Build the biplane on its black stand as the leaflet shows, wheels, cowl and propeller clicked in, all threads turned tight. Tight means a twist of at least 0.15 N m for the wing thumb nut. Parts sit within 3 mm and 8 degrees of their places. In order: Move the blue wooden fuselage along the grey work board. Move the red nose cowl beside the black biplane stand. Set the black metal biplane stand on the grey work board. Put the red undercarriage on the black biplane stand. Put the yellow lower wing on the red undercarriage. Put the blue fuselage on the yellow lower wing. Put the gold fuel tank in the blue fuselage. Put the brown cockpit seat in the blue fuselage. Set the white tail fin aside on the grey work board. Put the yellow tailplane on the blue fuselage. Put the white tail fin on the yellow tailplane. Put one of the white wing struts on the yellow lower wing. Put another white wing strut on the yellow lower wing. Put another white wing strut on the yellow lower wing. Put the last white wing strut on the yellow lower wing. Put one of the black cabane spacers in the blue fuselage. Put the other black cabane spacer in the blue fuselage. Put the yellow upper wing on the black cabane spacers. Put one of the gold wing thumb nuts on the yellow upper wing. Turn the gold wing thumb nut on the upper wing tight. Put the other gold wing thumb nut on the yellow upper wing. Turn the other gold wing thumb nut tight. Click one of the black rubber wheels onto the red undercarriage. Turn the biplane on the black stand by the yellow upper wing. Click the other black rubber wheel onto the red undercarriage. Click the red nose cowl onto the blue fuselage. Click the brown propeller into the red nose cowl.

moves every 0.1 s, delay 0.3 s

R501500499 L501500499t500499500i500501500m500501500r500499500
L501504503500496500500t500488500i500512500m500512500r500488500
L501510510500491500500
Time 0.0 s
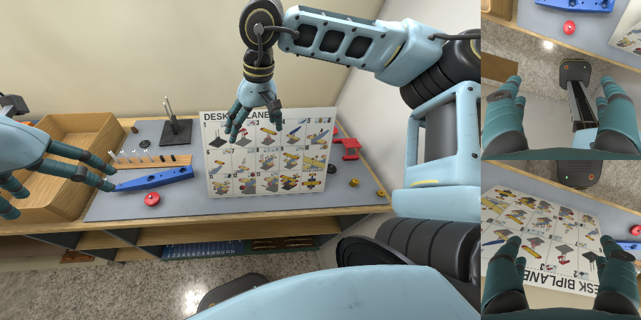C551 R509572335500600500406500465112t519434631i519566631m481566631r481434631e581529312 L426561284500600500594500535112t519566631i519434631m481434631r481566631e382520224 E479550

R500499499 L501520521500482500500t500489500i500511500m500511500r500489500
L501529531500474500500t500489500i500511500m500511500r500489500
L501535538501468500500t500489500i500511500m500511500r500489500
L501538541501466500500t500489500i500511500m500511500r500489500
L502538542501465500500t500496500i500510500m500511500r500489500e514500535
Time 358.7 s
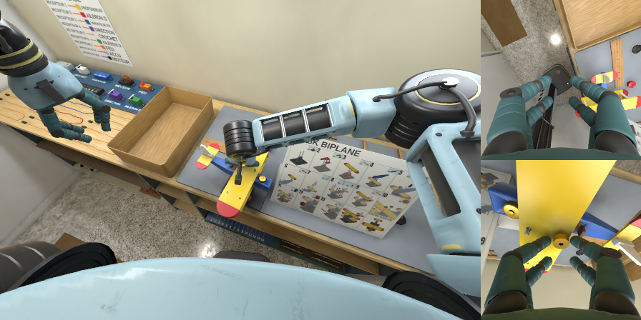C557 R502620327505592538401500512027t518478631i519521631m481522631r481478631e571544298 L417568315500600500567500574026t519521631i519479631m481479631r481521631e375543259 E505557

hold
R501499498t500504500
Rt500504500i500498500m500496500r500505500
Rt500499500i500501500
R501499498500502500500t500499500m500496500
R502499498500507500500t500505498i500491497m500494498r500506497
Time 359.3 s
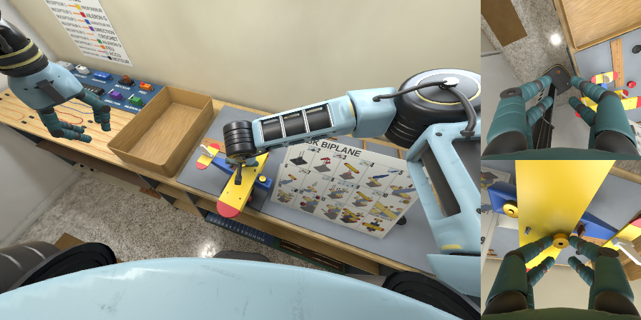C557 R502620327505592539401500512020t518482631i519518631m481518631r481483631e571543297 L417568315500600500567500574026t519521631i519479631m481479631r481521631e375543259 E505557

R502499498500514500500t500512496i500482494m500487495r500514494
R503499498500526500500t500516494i500476489m500481491r500520490
R504499498500540501500i500477490m500485493r500515493
R505499496500554501500i500476489
R506499495500564500500i500477490
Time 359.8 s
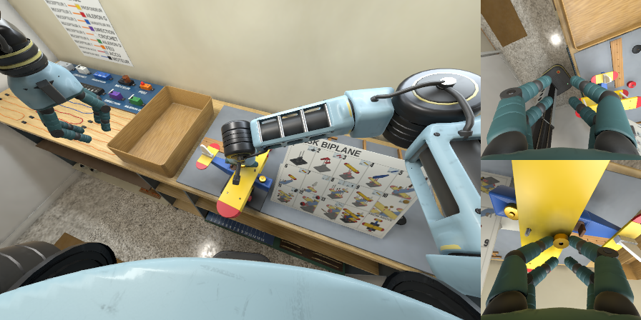C557 R503620327509592538403500523017t518484630i519517631m481508628r481494627e569544298 L417568315500600500567500574026t519521631i519479631m481479631r481521631e375543259 E505557

R505499493500569500500
R505500492500571500500
R503500492500572500500
R502499491500572500500
R500499491500572500500
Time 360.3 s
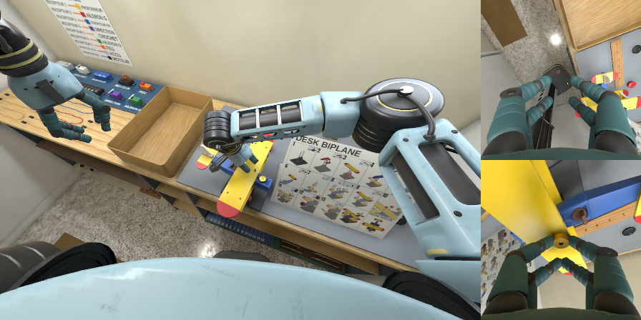C557 R505620325532592521446500584016t518484630i519517631m481507627r481495627e560548299 L417568315500600500567500574026t519521631i519479631m481479631r481521631e376543259 E505557

R499500491500571500500
R498500492500571500500
R497500493500572500500
R496500494500572500500
R495500495500572500500
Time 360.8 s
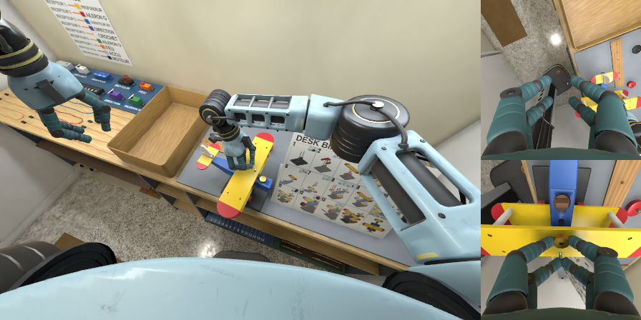C557 R505620321531592477560500580016t518485630i519517631m481507627r481495627e556556298 L418568315500600500567500574026t519521631i519479631m481479631r481521631e376543258 E505557

R495500497500572501500
R495500498500572501500
R495500499500572501500
R496500501500572501500
R496499502500572501500
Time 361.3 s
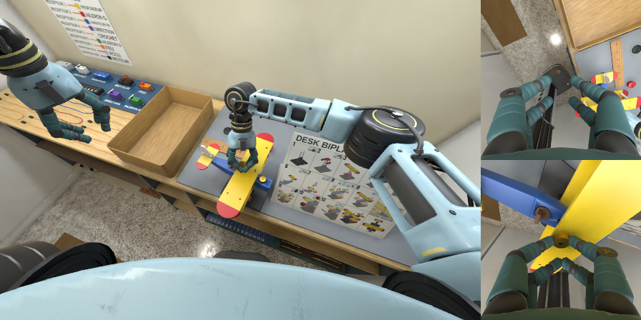C557 R501620320493592462599500483016t519484630i519517631m481507627r481495627e570560296 L418568315500600500567500574026t519521631i519479631m481479631r481521631e375543258 E505557

R497500503500572502500
R498500504500572502500
R499499504500572502500
R501500504500572502500
R502500504501572502500
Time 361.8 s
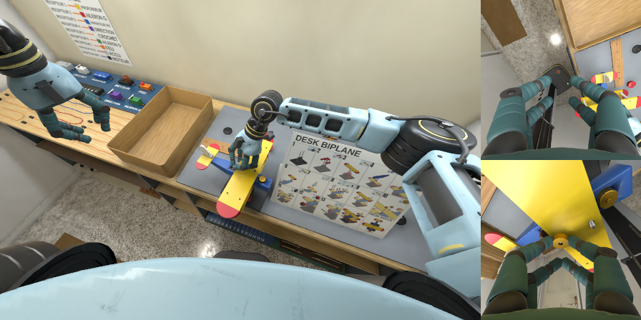C557 R498620322464593489529500404016t518484630i519516631m481507627r481495627e587561292 L417568315500600500567500574026t519521631i519479631m481479631r481521631e375543258 E505557

R503500503501572502500
R504499503501570501500
R504499502501560501500
R504499501501546501500e479505507
R503499500502528501500
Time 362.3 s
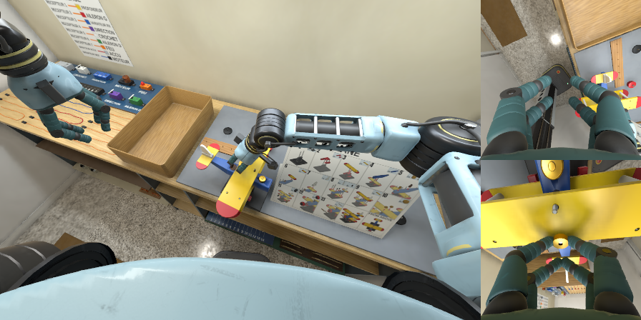C557 R499620326473592527428500430016t518483630i519516631m481507627r481495627e587560292 L417568315500600500567500574026t519521631i519479631m481479631r481521631e375543259 E505557

hold
hold
hold
R501500499500500500500
Rt500511496i500483493m500492496r500508496
